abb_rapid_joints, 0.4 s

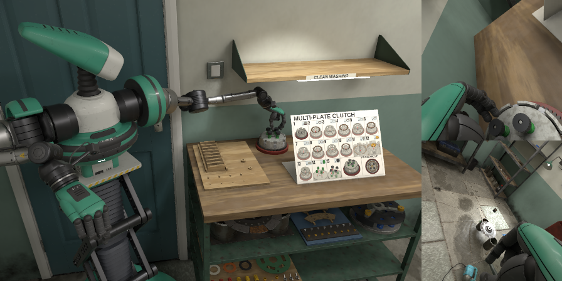R joints 112 71 -98 124 69 -63 48, 485 -202 278, 13 2 -99, 97 21 13, 5, tips 15 32 125, 16 61 126, 7 43 74, -10 40 66, -21 39 59. L joints -33 65 65 44 55 -56 4, 136 901 104, -1 0 -100, -34 -94 0, 28, tips 15 -25 124, 23 -68 126, 7 -68 125, -10 -40 63, -21 -39 58. Torso joints 315. Base. Camera 1076 -389 801, -67 59 -44, 66 75 0
T_ROB_R: MoveAbsJ [112.2,71.1,-97.6,124.5,69.0,-62.6,47.7], vmax, fine, tool0;
T_ROB_R: g_MoveTo 4.6;
T_ROB_R: Set_thumb [14.9,32.4,124.6];
T_ROB_R: Set_index [15.7,61.1,125.7];
T_ROB_R: Set_middle [6.5,43.1,73.6];
T_ROB_R: Set_ring [-10.1,40.1,66.1];
T_ROB_R: Set_little [-21.2,39.1,59.4];
T_ROB_L: MoveAbsJ [-33.0,65.2,65.0,44.3,55.0,-56.0,4.1], vmax, fine, tool0;
T_ROB_L: g_MoveTo 27.7;
T_ROB_L: Set_thumb [15.5,-25.4,124.0];
T_ROB_L: Set_index [23.5,-68.1,125.5];
T_ROB_L: Set_middle [6.5,-68.0,124.8];
T_ROB_L: Set_ring [-9.9,-40.2,62.6];
T_ROB_L: Set_little [-21.2,-39.3,57.7];
Set_torso [315.2];
Set_base [0.0,0.0,0.0];

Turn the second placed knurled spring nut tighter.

T_ROB_R: MoveAbsJ [112.3,71.0,-97.6,124.4,69.1,-62.7,47.6], vmax, fine, tool0;
T_ROB_R: g_MoveTo 5.1;
T_ROB_R: Set_thumb [14.8,32.5,124.6];
T_ROB_R: Set_index [16.3,61.3,125.8];
T_ROB_R: Set_middle [6.5,43.1,73.7];
T_ROB_R: Set_ring [-10.1,40.1,65.9];
T_ROB_R: Set_little [-21.0,39.1,59.4];
T_ROB_L: MoveAbsJ [-31.3,71.9,49.2,44.3,40.1,-65.7,56.2], vmax, fine, tool0;
T_ROB_L: g_MoveTo 27.4;
T_ROB_L: Set_thumb [15.5,-25.4,124.2];
T_ROB_L: Set_index [23.0,-68.1,125.5];
T_ROB_L: Set_ring [-9.9,-40.2,65.3];
T_ROB_L: Set_little [-21.0,-39.1,59.4];
Set_base [-0.1,-0.1,0.0];
